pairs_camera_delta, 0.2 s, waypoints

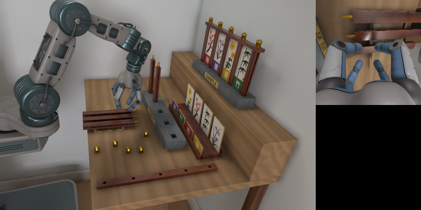R -146 -5 1047, -28 85 44, -84 -44 31, 50, tips 0 -34 157, 35 0 157, 0 35 157, -35 0 157. Base. Camera 595, 9 -86 -50

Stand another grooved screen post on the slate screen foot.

position x=-3 y=+5 z=+10 rotation rx=-0.4 ry=-1.4 rz=-0.7 grip=+1 index index_x=+0 index_y=+0 index_z=+0 middle middle_x=+0 middle_y=+0 middle_z=+0 ring ring_x=+0 ring_y=+0 ring_z=+0 | base forward=+0 left=+0 turn_left=+0.0
